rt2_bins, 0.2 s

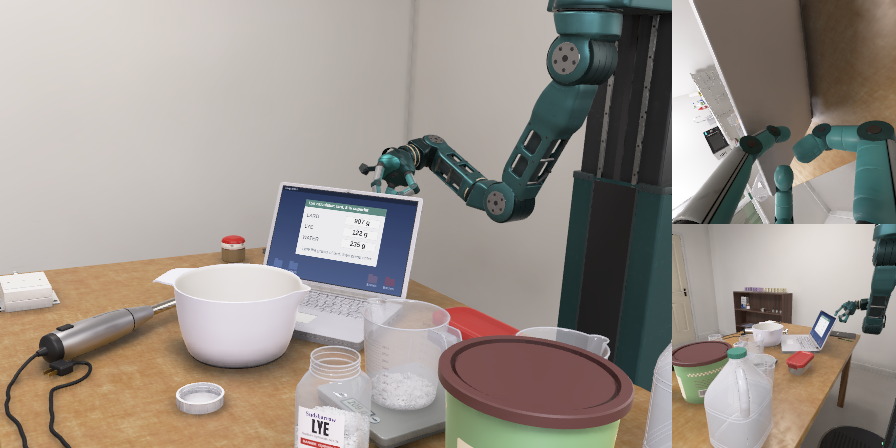R 329 -308 202, 62 44 -65, -78 26 -57, 10, tips 0 0 153, 17 10 112, -17 10 112. Camera 1207 989 514, -49 -84 -22, -87 50 4

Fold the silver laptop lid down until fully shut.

0 148 142 133 111 125 143 237 128 128 128 128 128 128 128 128 128
